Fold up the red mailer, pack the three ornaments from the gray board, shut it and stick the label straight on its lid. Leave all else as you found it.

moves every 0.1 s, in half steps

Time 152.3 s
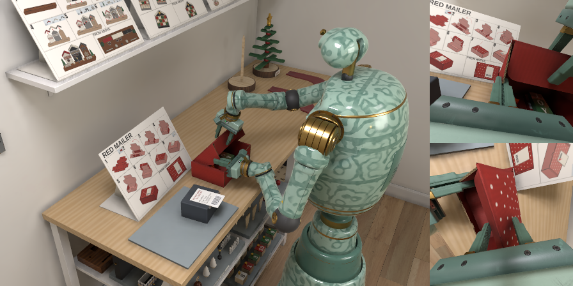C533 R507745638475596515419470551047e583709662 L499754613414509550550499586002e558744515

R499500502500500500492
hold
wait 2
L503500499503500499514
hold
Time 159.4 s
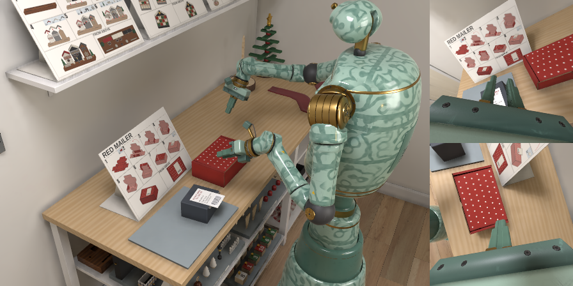C533 R514728670463591480421480559000e606686679 L504726581423550540564556552022e580722500

R503524499 L504514482489506507503
R503554499 L508530467477512511504
R501568496498502499500 L510538461472514513500
R499566497 L508536460472516513500
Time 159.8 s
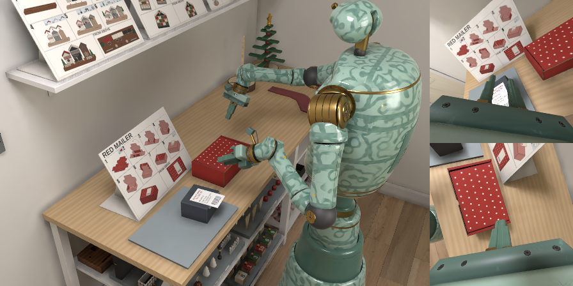C533 R514737670463591480422481559000e607689677 L505731576423551538563567539026e579719492

R500566500 L510536461472516513500
R503562499 L510538461472516513500
R503538499 L510538461472514513503
L508536460472514513504
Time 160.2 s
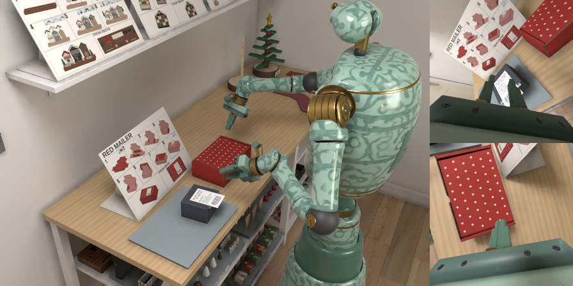C533 R514749670463591480422481559000e606693673 L507739568422551537559579517029e576714480

L510536461472514513500
R500498500 L510538461472516513500
L510536461474516512500
L507538462474514512500
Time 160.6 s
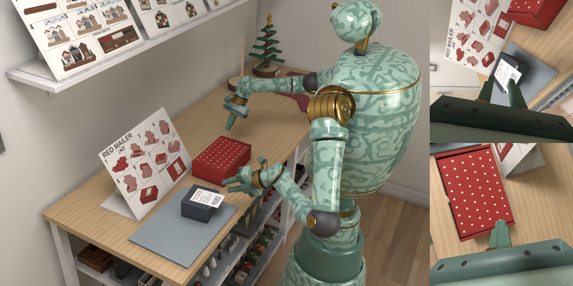C533 R514750670463591480422481559000e606693673 L508747559421550536551586493030e574708472

L506544470479510510500e491486484
L505548481487506506500
L503534491492504504500
L501516496
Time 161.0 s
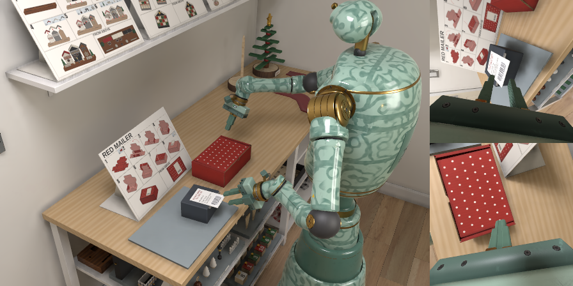C533 R514749670463591480422481559000e606693673 L509756555420550535546587481030e574706470

hold
hold
hold
L483510505
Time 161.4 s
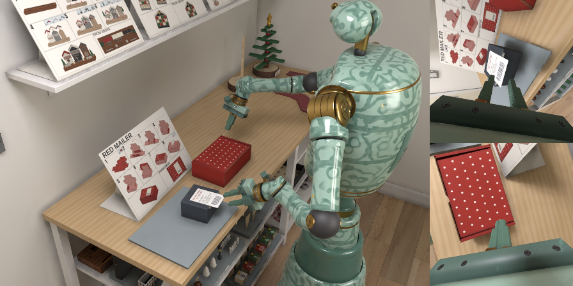C533 R514749670463591480422481559000e606693673 L509757555420550535546587481030e574706470

L469520510
L466522511
L472518511
L477514511500502500500
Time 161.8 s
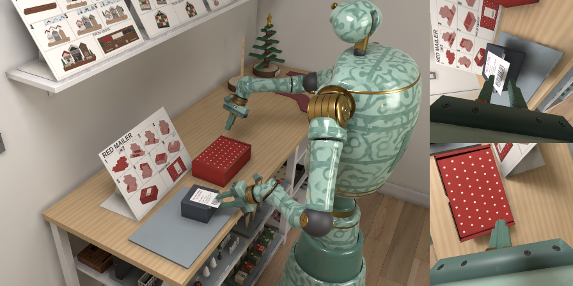C533 R514749670463591480422481559000e606693673 L502761557420550535546587481030e570709474

L479512510
L485508505
L493500502
L500486500
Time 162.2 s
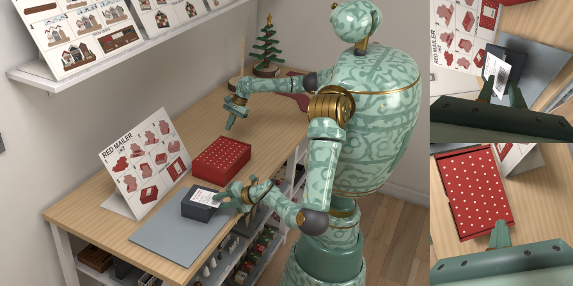C533 R514749670463591480422481559000e606693673 L499762558421550535546587480030e568710476

L503474499
L500476500
L497482501
hold
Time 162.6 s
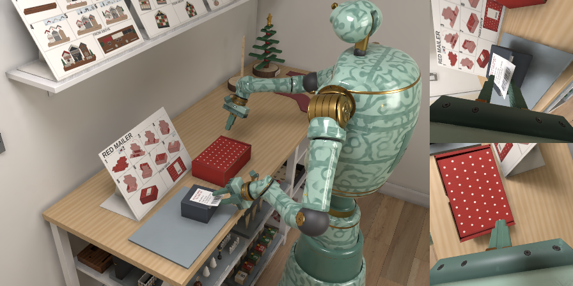C533 R514749670463591480422481559000e606693673 L499758558421550535546587480030e567709475

L500496500
hold
L503498499500500500485
hold
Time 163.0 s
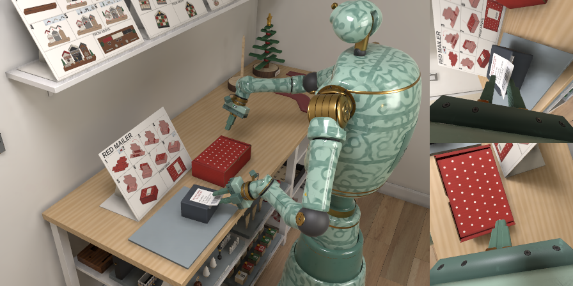C533 R514749670463591480422481559000e606693673 L499758558421550535546587480015e567709474

hold
hold
L503502499500500500485
L505506498
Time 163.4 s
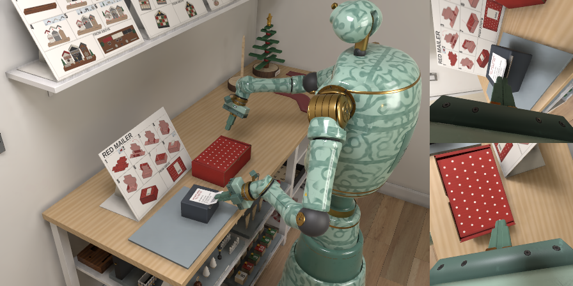C533 R514749670463591480422481559000e606693673 L500758558421550535546587480000e567709474

L504506499
hold
hold
hold
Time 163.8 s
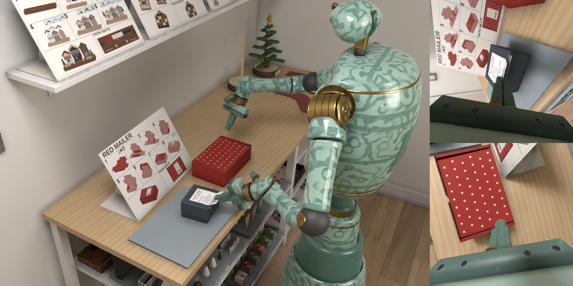C533 R514749670463591480422481559000e606693673 L500759558420549535545587480000e568709475

L503494499
L503480499
L501468498
L496460501
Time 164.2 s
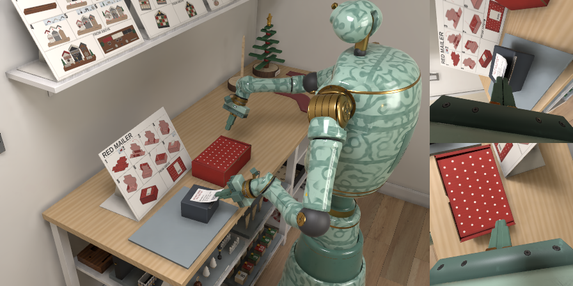C533 R514749670463591480422481559000e606693673 L500754558421550535546587480000e567708473

L488452504e479490492
L479444510e472490496
L474442512e472492501
L475442510e473494503
